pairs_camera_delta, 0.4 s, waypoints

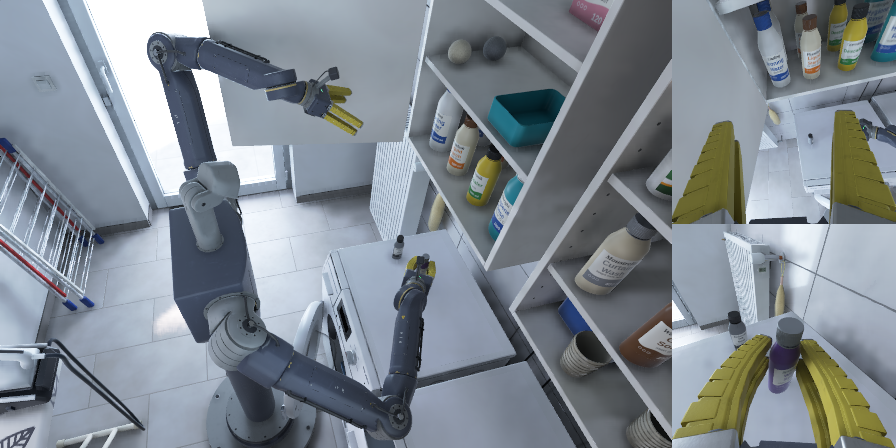R 314 144 1464, 35 -41 84, 92 29 -24, 33. L 52 -324 1186, 82 15 55, 22 81 -54, 110. Camera 1343, 2 -67 -74

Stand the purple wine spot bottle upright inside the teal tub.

R: position x=-24 y=-76 z=-126 rotation rx=-2.0 ry=+0.5 rz=+2.0 grip=-31 | L: position x=+0 y=+0 z=+0
